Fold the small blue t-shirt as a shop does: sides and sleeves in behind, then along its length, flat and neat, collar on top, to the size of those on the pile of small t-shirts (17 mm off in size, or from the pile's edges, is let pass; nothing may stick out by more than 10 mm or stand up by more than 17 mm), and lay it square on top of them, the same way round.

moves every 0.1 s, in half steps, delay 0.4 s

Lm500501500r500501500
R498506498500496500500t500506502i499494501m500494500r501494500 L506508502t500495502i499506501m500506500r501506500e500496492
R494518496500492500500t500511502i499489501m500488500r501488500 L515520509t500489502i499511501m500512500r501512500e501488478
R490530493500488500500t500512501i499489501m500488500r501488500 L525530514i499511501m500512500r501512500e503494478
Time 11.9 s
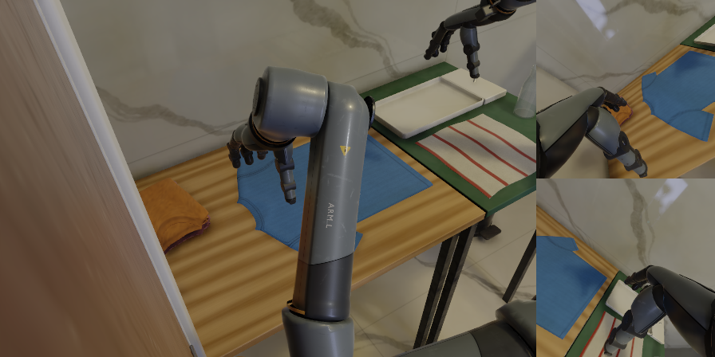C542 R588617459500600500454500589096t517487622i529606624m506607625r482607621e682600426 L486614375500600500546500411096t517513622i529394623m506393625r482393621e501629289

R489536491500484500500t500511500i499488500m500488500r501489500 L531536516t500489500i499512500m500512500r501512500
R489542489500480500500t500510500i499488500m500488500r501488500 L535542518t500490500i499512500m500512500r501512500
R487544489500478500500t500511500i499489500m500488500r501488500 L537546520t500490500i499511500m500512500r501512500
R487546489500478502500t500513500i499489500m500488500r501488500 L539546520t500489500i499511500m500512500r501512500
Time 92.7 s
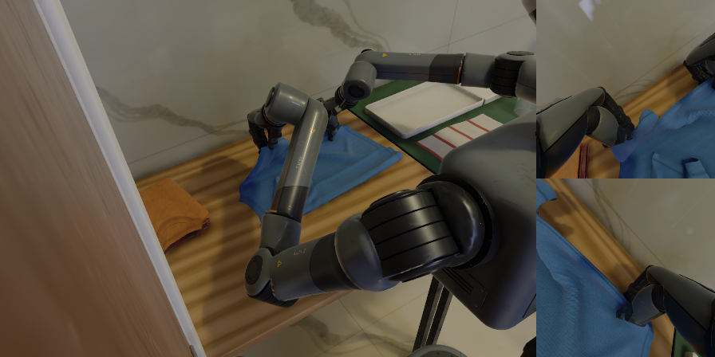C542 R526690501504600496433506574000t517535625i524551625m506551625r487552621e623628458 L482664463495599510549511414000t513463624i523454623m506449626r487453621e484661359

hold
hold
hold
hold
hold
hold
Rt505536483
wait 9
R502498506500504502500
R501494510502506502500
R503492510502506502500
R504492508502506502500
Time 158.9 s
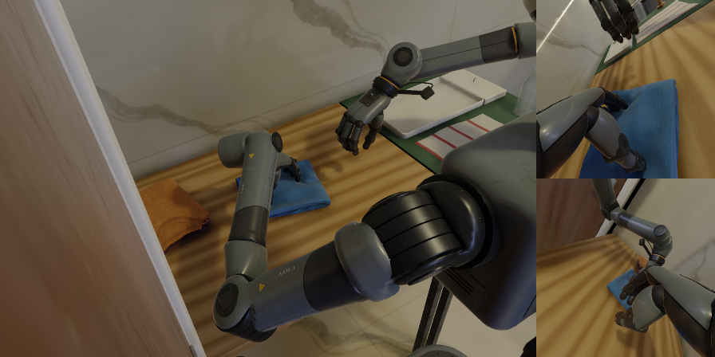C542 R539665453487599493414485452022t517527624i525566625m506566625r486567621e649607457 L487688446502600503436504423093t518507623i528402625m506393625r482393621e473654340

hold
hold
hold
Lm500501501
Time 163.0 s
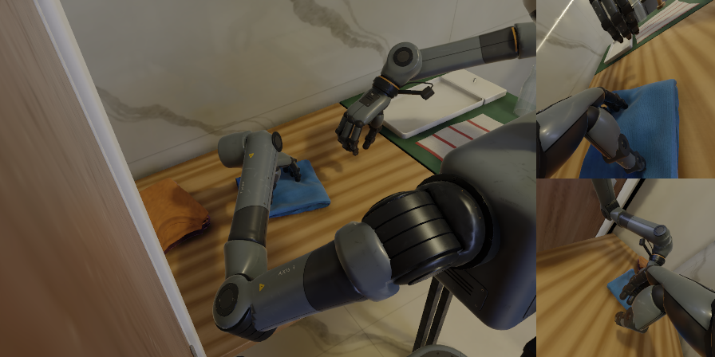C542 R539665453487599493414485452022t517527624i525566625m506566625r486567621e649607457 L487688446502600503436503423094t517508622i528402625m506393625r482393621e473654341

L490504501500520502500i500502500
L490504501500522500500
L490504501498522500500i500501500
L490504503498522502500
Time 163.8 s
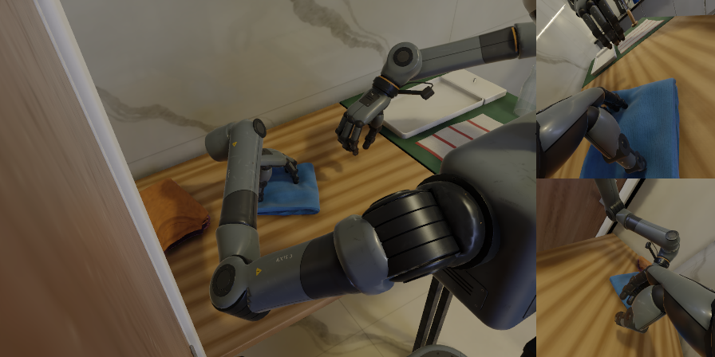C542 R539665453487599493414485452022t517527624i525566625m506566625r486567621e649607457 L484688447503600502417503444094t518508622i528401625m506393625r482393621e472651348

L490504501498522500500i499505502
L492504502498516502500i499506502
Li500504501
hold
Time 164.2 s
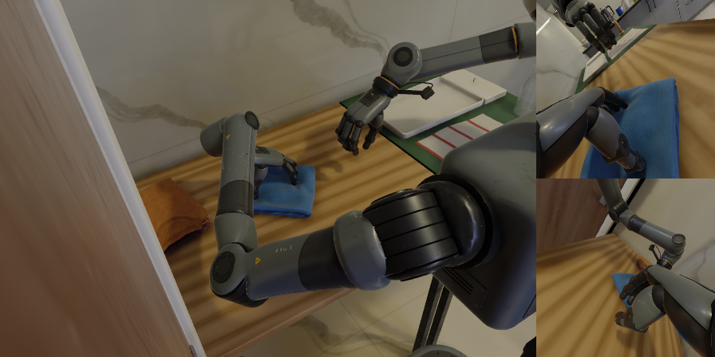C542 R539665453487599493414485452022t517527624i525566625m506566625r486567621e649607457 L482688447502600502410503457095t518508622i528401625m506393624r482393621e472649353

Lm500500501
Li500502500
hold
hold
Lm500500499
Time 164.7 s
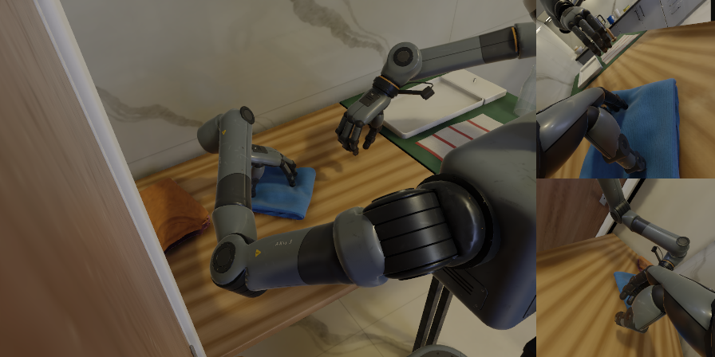C542 R539665453487599493414485452022t517527624i525566625m506566625r486567621e649607457 L481688448503600501406503465094t517508622i528402626m506393625r482393621e472647356

Li500504501
hold
hold
hold
hold
Li500504501
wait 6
Lm500500501
hold
hold
hold
Lt501500500
hold
Li500503501
hold
Lt499500500m500499499
Li500502500
hold
Li500501500
hold
hold
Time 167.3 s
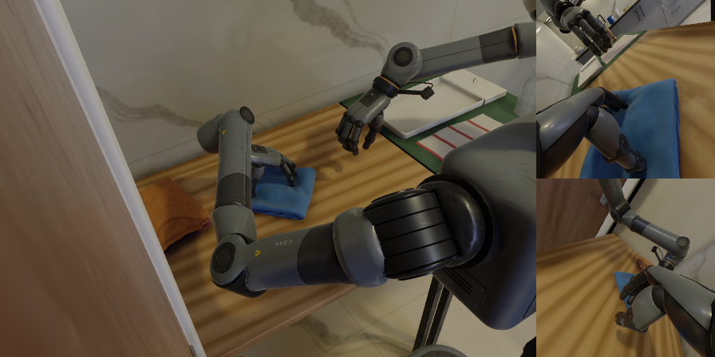C542 R539665453487599493414485452022t517527624i525566625m506566625r486567621e649607457 L481688448503600501406503465094t518508622i528402626m506393625r482393621e472647356

hold
Lm500501500
hold
hold
Lm500500501
hold
hold
hold
Lm500501500
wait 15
Lm500500499
Li500503500
hold
hold
Li500504502m500500501
Li499506502
Li500504501
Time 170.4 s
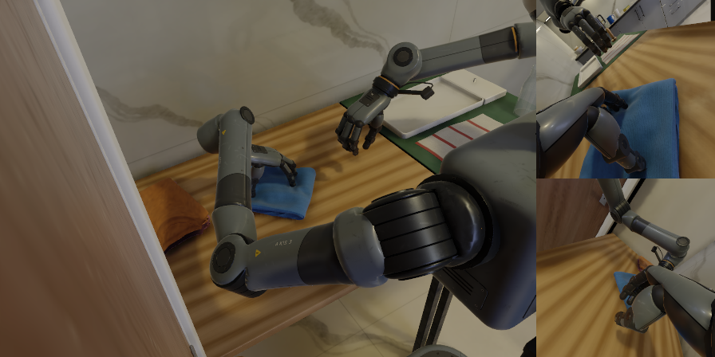C542 R539665453487599493414485452022t517527624i525566625m506566625r486567621e649607457 L481688448503600501406503465094t518508622i528402625m506393624r482393621e472647356

hold
Li500501500
hold
hold
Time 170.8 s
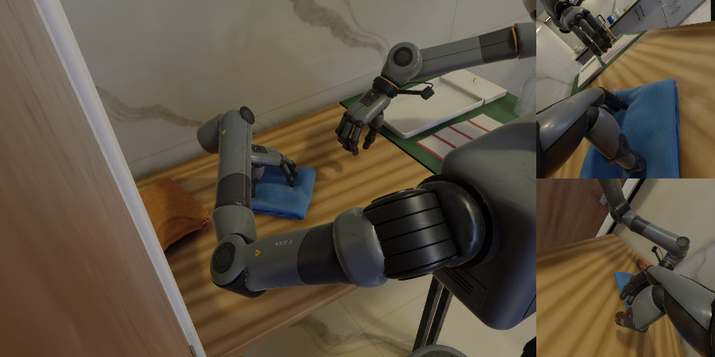C542 R539665453487599493414485452022t517527624i525566625m506566625r486567621e649607457 L481688448503600501406503465094t518508622i528403626m506393625r482393621e472647356

hold
hold
Li500501500
Lm500501500
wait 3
L496504500500508500500i500502501
L494502502500514500500i500503501
L490504503500520502500
L488504503500524502500
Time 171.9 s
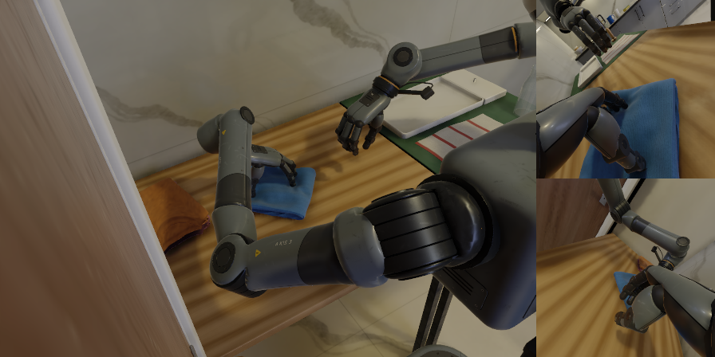C542 R539665453487599493414485452022t517527624i525566625m506566625r486567621e649607457 L481688448503600501406503465094t518508622i528401625m506393625r482393621e472647356

L488502503498526502500i500502500
L488504503498526502500
L488504503500526502500
L488504503500524502500
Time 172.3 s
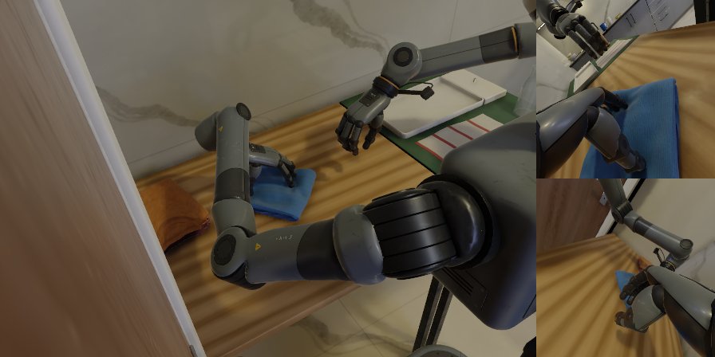C542 R539665453487599493414485452022t517527624i525566625m506566625r486567621e649607457 L480688448503600501403503476094t518508622i528402626m506393625r482393621e472646359

L488504503500524502500
L488502503500526502500i500503501m500500501
L488504503500524502500m500500501
L490504503500522502500i500504501m500500501
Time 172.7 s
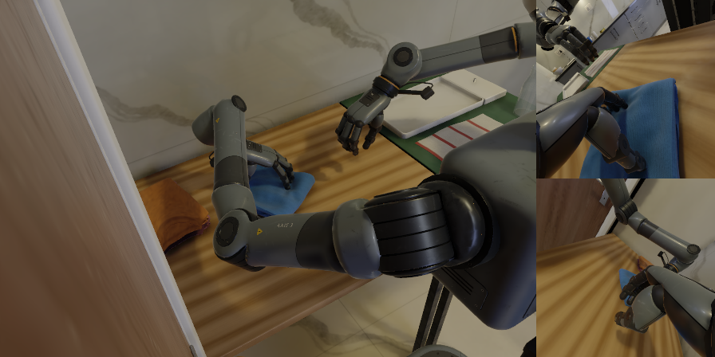C542 R539665453487599493414485452022t517527624i525566625m506566625r486567621e649607457 L477688449503600501400503495094t518508622i528401625m506393625r482393621e473643366

L492502502500518502500m500500499
L492504500498514502500
L494504500498510502500m500500499
L496502502500506502500
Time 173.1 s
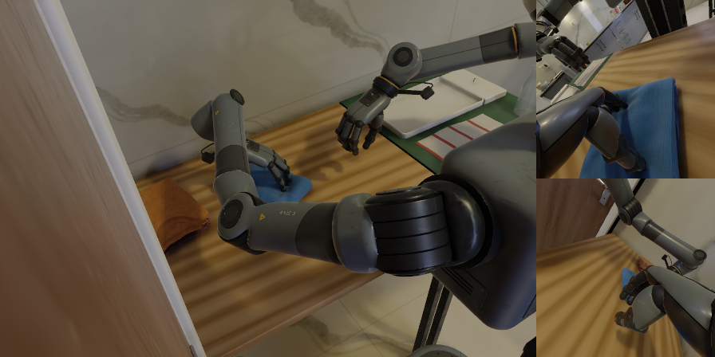C542 R539665453487599493414485452022t517527624i525566625m506566625r486567621e649607457 L475688450503600500401503512095t518508622i528401625m506393625r482393621e475640373

L496496500
L498488500e488486495
L498468500t500501500e478470493
L500454500t500504500e478462493
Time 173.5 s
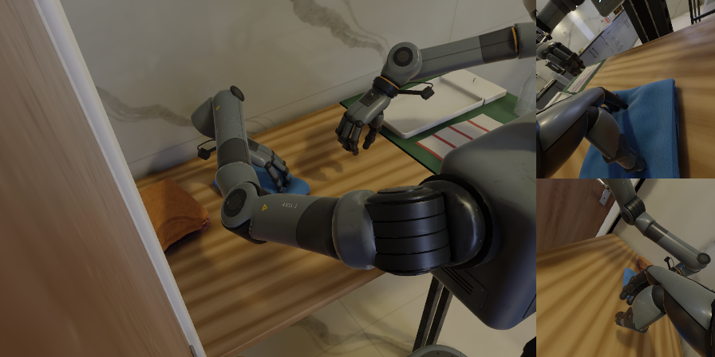C542 R539665453487599493414485452022t517527624i525566625m506566625r486567621e649607457 L474688450503600499402503521094t518508622i528402626m506393624r482393621e477637377

L500466498t500504500i501494499e486474495
Lt500503500i501490498
L500500500i501491498
hold
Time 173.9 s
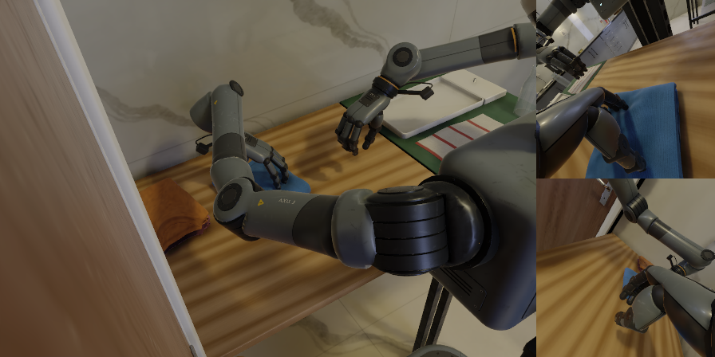C542 R539665453487599493414485452022t517527624i525566625m506566625r486567621e649607457 L474683450502600499402502522093t517509622i528405626m506393624r482393621e474634376

L500498500500498500500t500497501i500503501m500504501r500503500
L504492496500488500500t500492502i499509501m500509501r501509500
L506488494500476500500t500488501i499514501m500513500r501511499
L506488492500470500500t500488501i499511500m500511500r501510499
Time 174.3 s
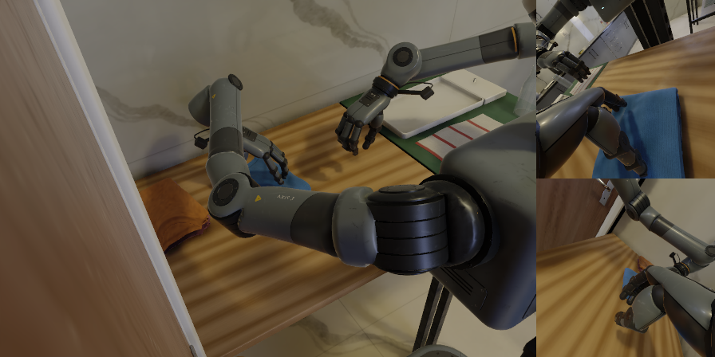C542 R539665453487599493414485452022t517527624i525566625m506566625r486567621e649607457 L474680450502600499402502522096t517513622i529395624m506393624r482393621e473631376

L504488492500468498500t500489500i499509500m500511500r501511500
L506488492500470498500t499489500i499510500m500512500r501512500
L508490492500470498500t499489500i499510500m500512500r501512500
L508494492500470500500t500494500i500504500m500506500r501506500
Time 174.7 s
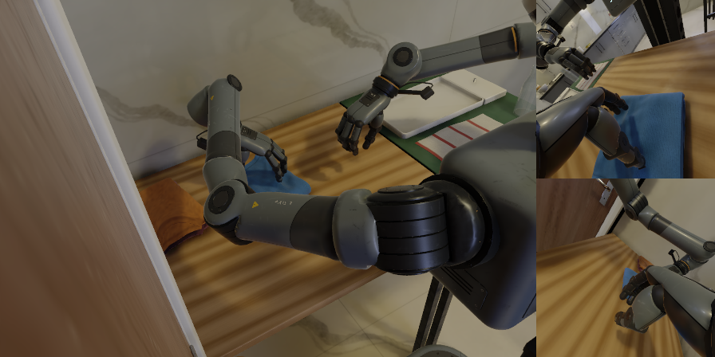C542 R539665453487599493414485452022t517527624i525566625m506566625r486567621e649607457 L475678449502600500400502510081t517503624i528407625m506404625r483403621e471632372

L506496492500470500500t501493500i500502500r500505500
L506498492502466498500t500501500i500502500m500502500r500502500e485502455
L506498492502464498500t500497500i500503500m500504500r500503500
L507500490500464498500t500494499i500504499m500503499r500502500
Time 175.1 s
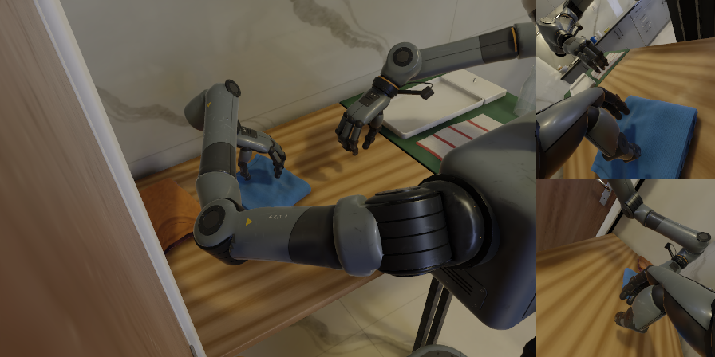C542 R539665453487599493414485452022t517527624i525566625m506566625r486567621e649607457 L476676448503600500401503486055t516490624i527419625m506417625r484417621e467634364

L507500490500462498500t501480497i499510498m500506499
L507500490502462500500t500500499i500501500m500501500
L509500490502464500500t500505500i500498500
L509500489502464498500
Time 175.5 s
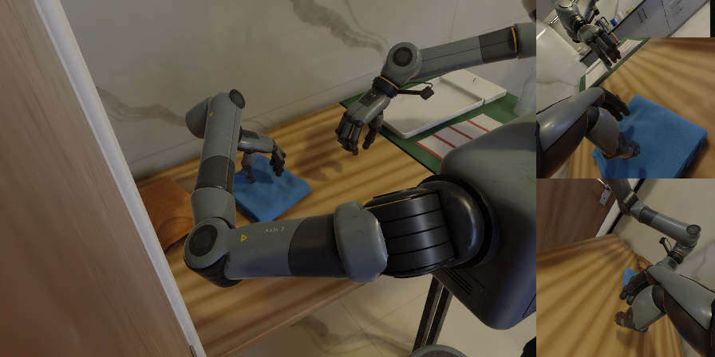C542 R539665453487599493414485452022t517527624i525566625m506566625r486567621e649607457 L478676446503600501408503460050t517487624i526421625m506421625r484420621e464635354

L500500500500500500500t500504501i500498500m500499500
L500500498m500499500
hold
hold
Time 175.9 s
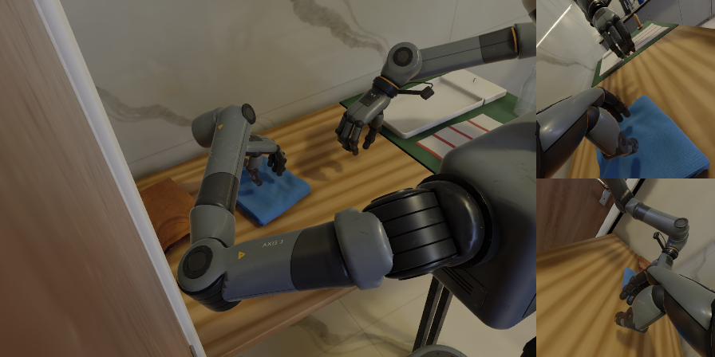C542 R540665453487599493414485452022t517527624i525566625m506566625r486567621e649607457 L479676445502600502421503439043t517483623i526423624m506423625r485421621e463635344

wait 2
Le508518502
Le520542507
L500498500e529558512
R500500500 L500498502e535560516
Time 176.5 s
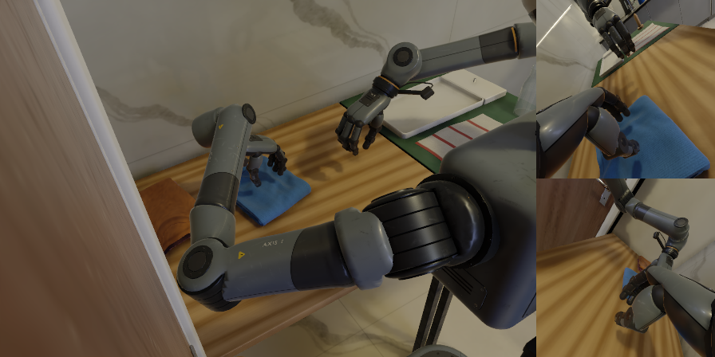C542 R539665453487599493414485452022t517527624i525566625m506566625r486567621e649607457 L479676445502600503421503439047t517485624i526422625m506422625r485421621e463635344

L500500504e541560522
Le545556525
Le548552527
L500498500e545542525
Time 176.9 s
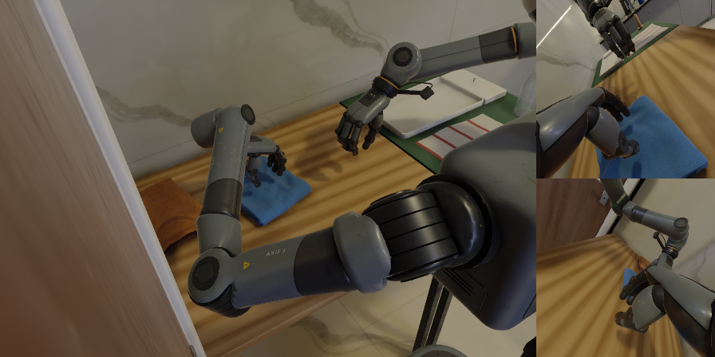C542 R539665453487599493414485452022t517527624i525566625m506566625r486567621e649607457 L479675444503600503421504439047t517485624i526422625m506422625r485421621e466643345

R502500500 Le525524516
L500500500500500502500
hold
hold
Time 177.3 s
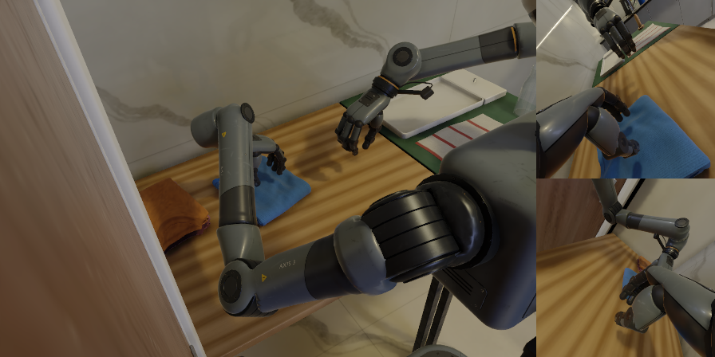C542 R539665453487599493414485452022t517527624i525566625m506566625r486567621e649607457 L479676445503600503421504439047t517485624i526422625m506422625r485421621e476656350

R498500498
L500498498500494500500
R500500500 L502498496502482500500
L504500492502472498500
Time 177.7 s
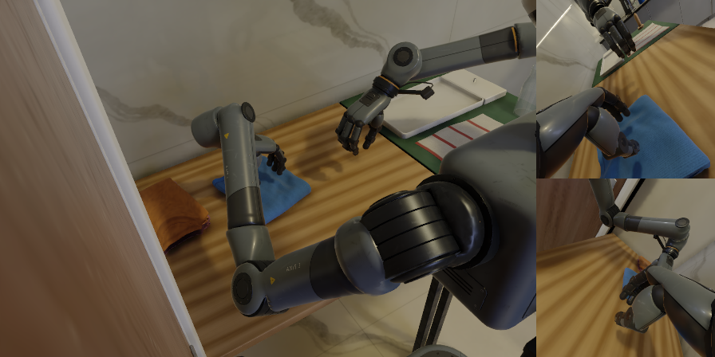C542 R539665453487599493414485452022t517527624i525566625m506566625r486567621e649607457 L479676445502600502421503439047t517485624i526422625m506422625r485421621e479659352

L507500490500470498500
L506500492500470498500
L504500494502470500500
L504500494502470500500
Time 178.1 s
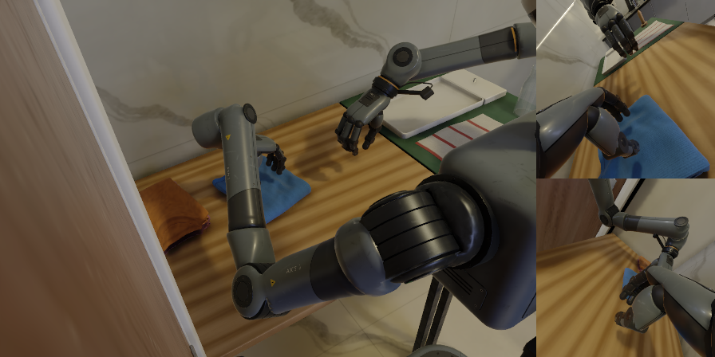C542 R539665453487599493414485452022t517527624i525566625m506566625r486567621e649607457 L479675444502600503425503434047t517485624i526422625m506422625r485421621e480660350

L506500492500470498500
L506500492500470498500
L506500492502468500500
L504500492500468500500
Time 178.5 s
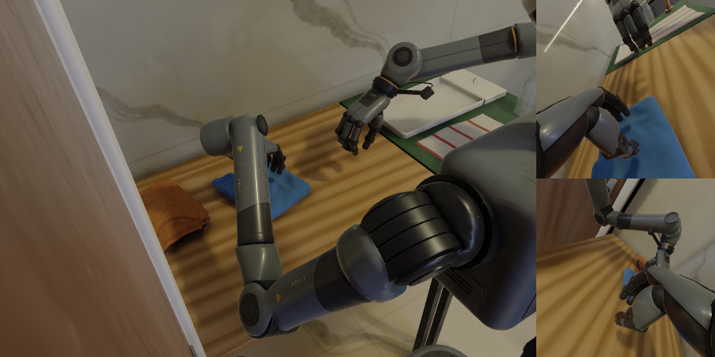C542 R539665453487599493414485452022t517527624i525566625m506566625r486567621e649607457 L480676443502600504442505418047t517485624i526422625m506422625r485421621e482664344

L506500492500470500500
L506502492502472500500
L504500492502470500500
L504500492500470498500
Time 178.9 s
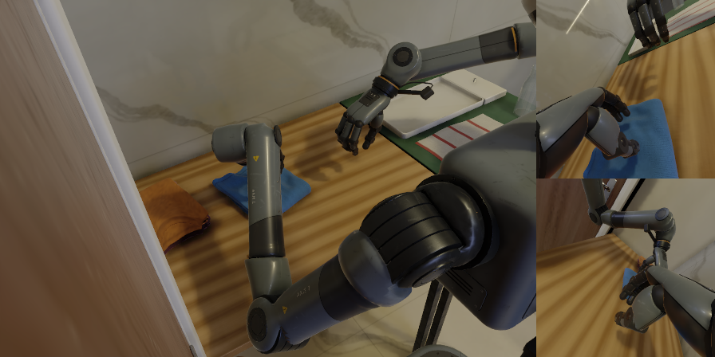C542 R539665453487599493414485452022t517527624i525566625m506566625r486567621e649607457 L482676441501600505463506407047t517485624i526422625m506422625r485421621e486667339

L506502494500470498500
L506502494500470500500
L506502492500470500500e526514496
L506502492502472500500
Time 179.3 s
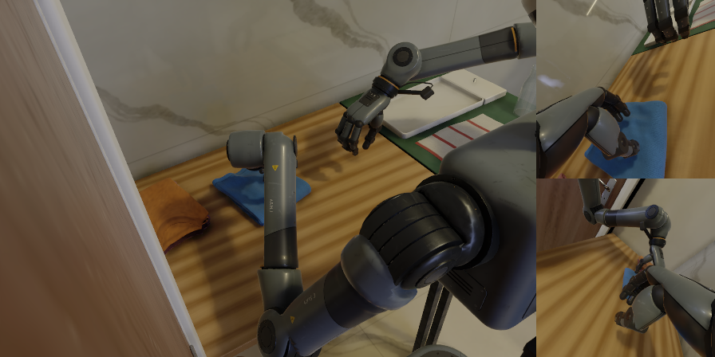C542 R539665453487599493414485452022t517527624i525566625m506566625r486567621e649607457 L483676439500600506486506401047t517485624i526422625m506422625r485421621e489670335

L506502492502472500500
L506504492500472500500
L504506492500472500500
L504508492500472500500
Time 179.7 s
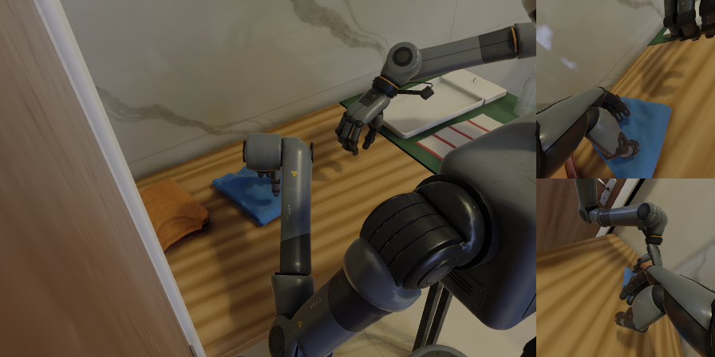C542 R539665453487599493414485452022t517527624i525566625m506566625r486567621e649607457 L484676438500600507509507401047t517485624i526422625m506422625r485421621e494673334

L506508492500472500500
L506508492500470500500
L506508492500470500500
L506508492500472502500
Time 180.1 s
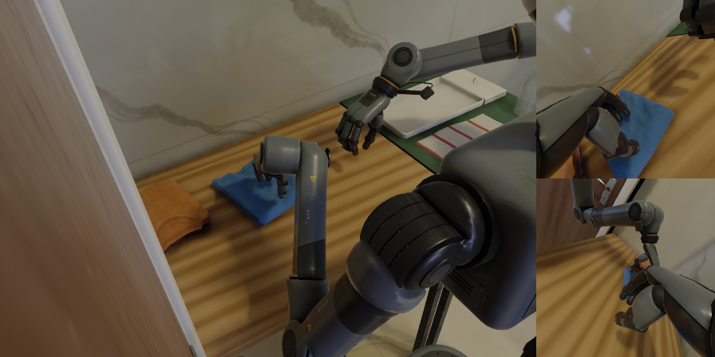C542 R539665453487599493414485452022t517527624i525566625m506566625r486567621e649607457 L485677436498600507531508405047t517485624i526422625m506422625r485421621e499676333

L506510492500472502500
L506508494500478500500
L504504498500490500500
L500500498500498500500
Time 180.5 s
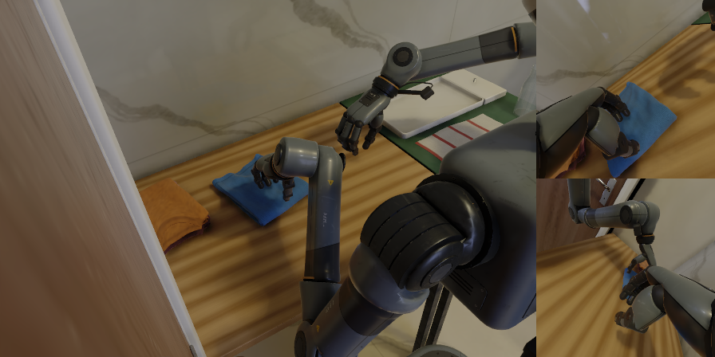C542 R539665453487599493414485452022t517527624i525566625m506566625r486567621e649607457 L486679434497600507551508415047t517485624i526422625m506422625r485421621e504678333

hold
hold
L500510500
L500520500498500498500
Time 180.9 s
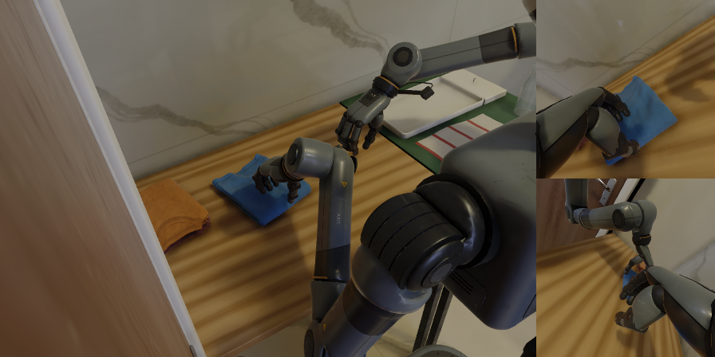C542 R539665453487599493414485452022t517527624i525566625m506566625r486567621e649607457 L488680433495600507564509423047t517485624i526422625m506422625r485421621e507679334

L500522498
L498522498
L498522498498500500500
L500522498498500498500
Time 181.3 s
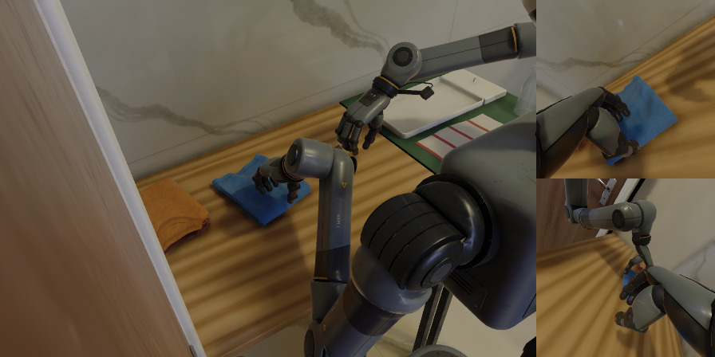C542 R539665453487599493414485452022t517527624i525566625m506566625r486567621e649607457 L488681433495600507564508423047t517485624i526422625m506422625r485421621e508679333

L502516500
L500510500
L500508500
L500506500
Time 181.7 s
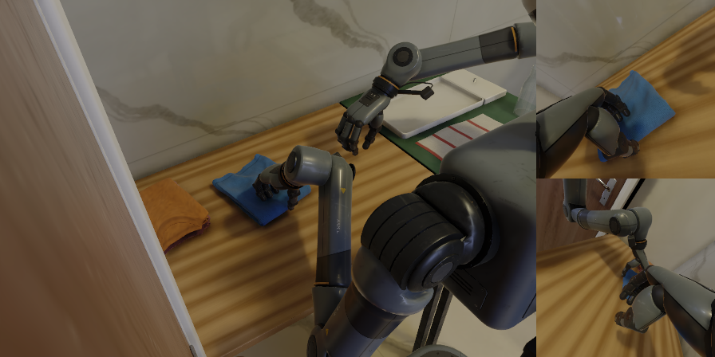C542 R539665453487599493414485452022t517527624i525566625m506566625r486567621e649607457 L487686433496600505564507423047t517485624i526422625m506422625r485421621e509679331

hold
hold
L500504502500500502500t500499500i500501500m500501500r500505500
L498504502502500504500t500491499i500504500m500502500r501506500
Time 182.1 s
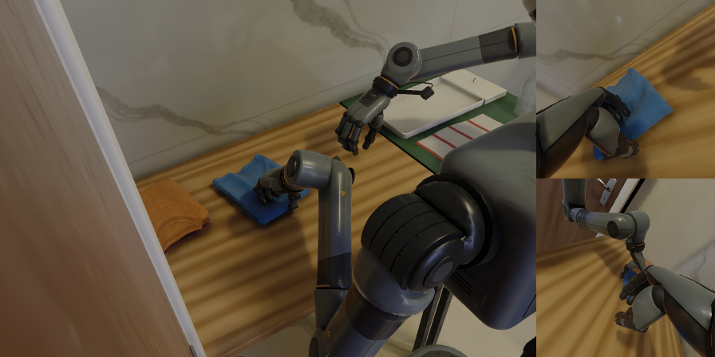C542 R539665453487599493414485452022t517527624i525566625m506566625r486567621e649607457 L487689433497600505564506423047t517485624i526422625m506422625r485421621e509680330

L498504502504500502500t500498500i500502500r500502500
L498502504504500502500t500494499i500503500m500502500r500504500
L498502502t501486497i499509499m500505499r500504500
Lt502476494i499513497m500508498
L500502500500500500500t501482496i499511498r500504500
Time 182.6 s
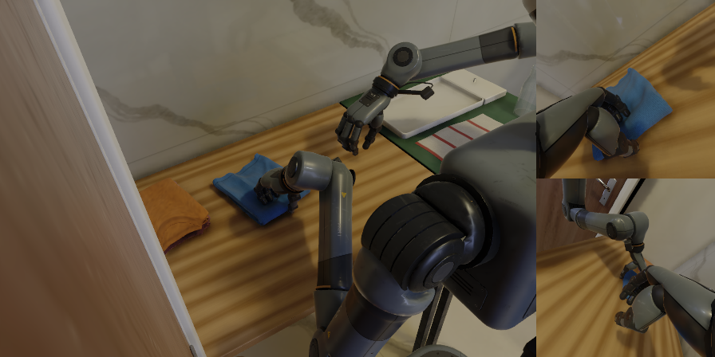C542 R539665453487599493414485452022t517527624i525566625m506566625r486567621e649607457 L487689433495600506564508424043t517483624i526423624m506423624r485425621e509680330

Lt500495499i500506499m500504500r500505500
Lt499504502i500501501m500502501r500505500
Lt499507503i500500501r500505500
Lt499506503i500499501
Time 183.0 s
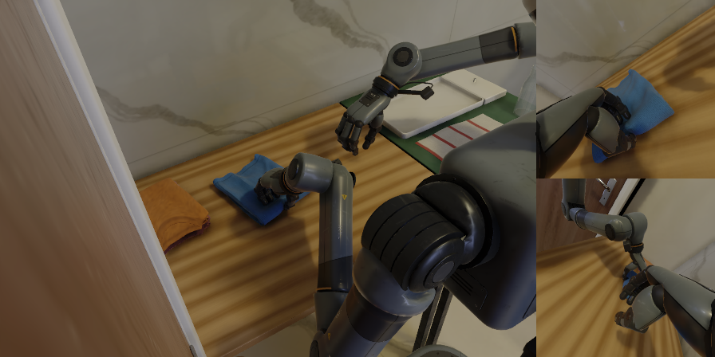C542 R539665453487599493414485452022t517527624i525566625m506566625r486567621e649607457 L487689434493599508564510424022t518468621i526431624m506428623r485429621e509680329

Lm500501500r500504500
Lt500502501i500500501
Lt500501500m500502500r500503500
Lt500502500
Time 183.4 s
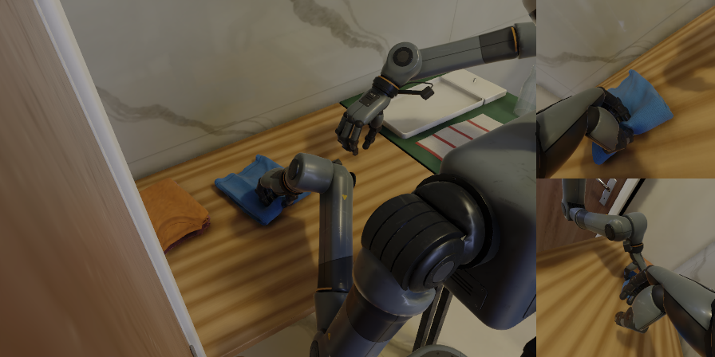C542 R539665453487599493414485452022t517527624i525566625m506566625r486567621e649607457 L487689434493599508564511424015t517465621i525435624m506432624r486434621e509680329

L500502500498500498500m500501501
L498500502492500494500t500503501i500498500m500499501r500498500
L498498504487500489500t500506501i501495500m500496501r499493500
L496498506483500487500t500507500i501493500m500495500r499491500
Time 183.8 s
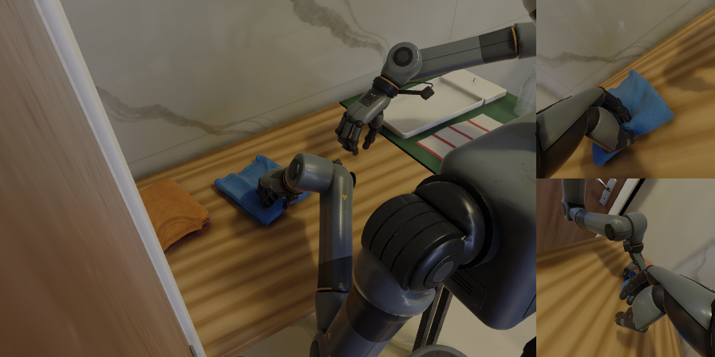C542 R539665453487599493414485452022t517527624i525566625m506566625r486567621e649607457 L487689434493599508564511424019t517469623i525435625m506433624r486438621e509680329

L496498504485500487500t500506500i501493500m500495500r499492500
L498498502490500491500i501494501m500496500
Li500495501m500497500
hold
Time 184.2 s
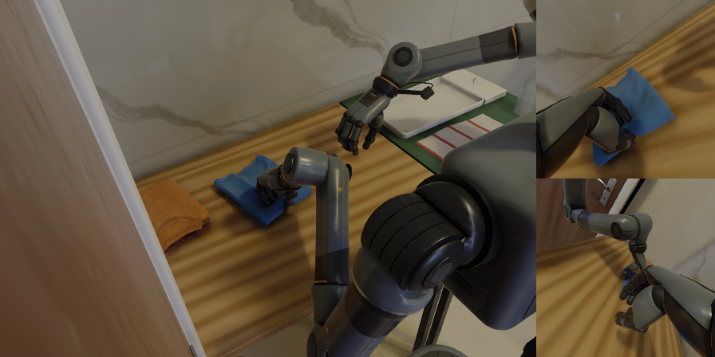C542 R539665453487599493414485452022t517527624i525566625m506566625r486567621e649607457 L487689434499600501564502423025t517474624i525433624m506432625r486434621e509679332

Li500497500
L500502502
hold
Li500499500m500501500
L500502500506500504500
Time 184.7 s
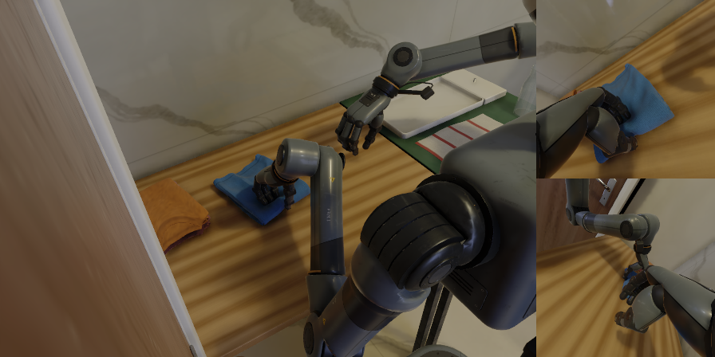C542 R539665453487599493414485452022t517527624i525566625m506566625r486567621e649607457 L486688434504600496564494424035t517479624i526428625m506427624r485428621e508679338

L500504498513500511500i500500501
L500504498511500509500
hold
L500502500
Li500499500
hold
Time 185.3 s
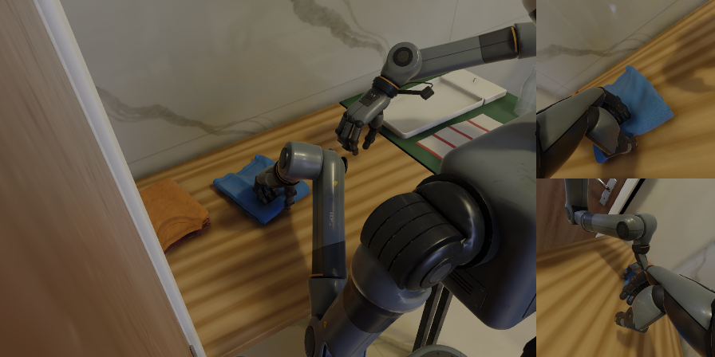C542 R539665453487599493414485452022t517527624i525566625m506566625r486567621e649607457 L486689434500600500564500423034t517479624i526428624m506428624r485428621e508679335

Lt500499500i500502499r500501500
Lr500504500
L498502504498500500500t501491499i500506499m500502500r501506500
Lt500497500i500502500r500502500
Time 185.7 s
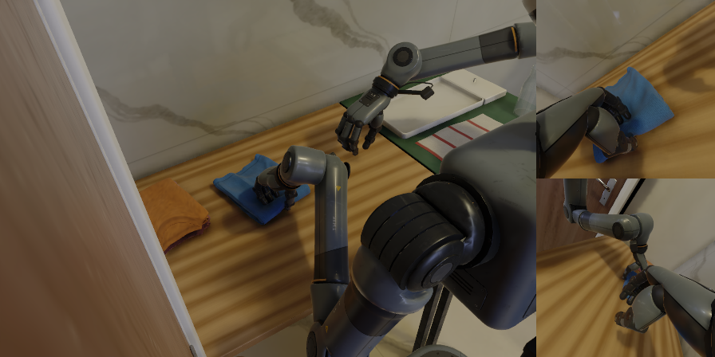C542 R539665453487599493414485452022t517527624i525566625m506566625r486567621e649607457 L486689434499600503564503423034t517479624i526428625m506428624r485428621e508679333

L498500504498500498500t500494499i500502500r500503500
L498500502t501485496i499508498m500505499r500503500
Lt502479493i499512497m500506498
Lt502485496i499509498m500505499r500503500
Lt500497500i500503500r500503500
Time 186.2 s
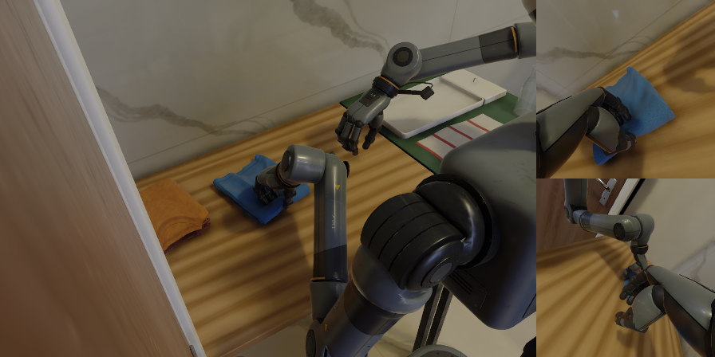C542 R539665453487599493414485452022t517527624i525566625m506566625r486567621e649607457 L486689435499600502564502423026t517474623i525432624m506430624r486432621e508679334

Lt499504502i500500501m500500501r500503500
Lt499506502i500500501m500500501r500503500
Lm500501501r500503500
Lt500504502
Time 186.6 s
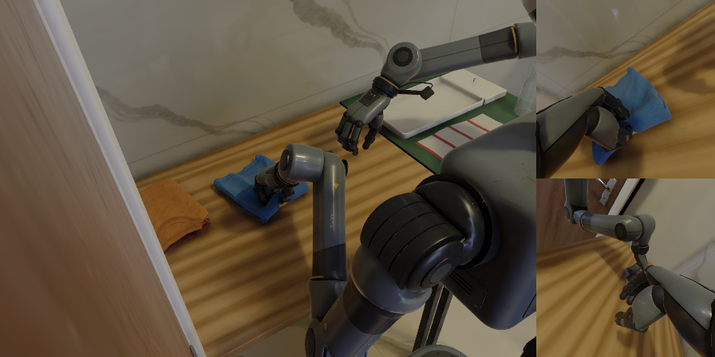C542 R539665453487599493414485452022t517527624i525566625m506566625r486567621e649607457 L486689435500600501564501423005t518459619i525439623m506435623r486436621e508679335

Li500499500r500502500
Lt500502501r500502499
hold
Lt500501500r500502500
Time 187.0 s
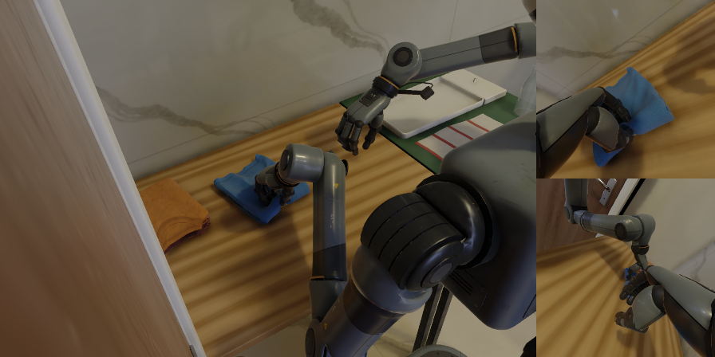C542 R539665453487599493414485452022t517527624i525566625m506566625r486567621e649607457 L486689435500600501564501423011t517465622i525439624m506436624r486439621e508679335

hold
Lt500501500
Li500499501
hold
hold
Lt500501500
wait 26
L498500502490500493500
L496498504481500485500t500501500i500498500m500499500r500498500
L494498506479500483500t500503500i500496500m500498500r499494500
L496498508479500483500t500504500i500495500m500497500r499492499
